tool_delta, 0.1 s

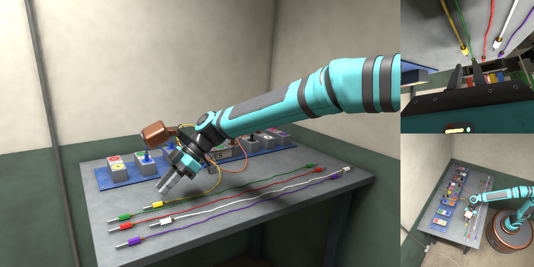R -109 392 668, -65 69 -32, 43 -1 -90, 24. Base. Camera 452, 0 32 95, 100 0 0

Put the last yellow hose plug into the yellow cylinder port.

R502500503499500498500 B500500500
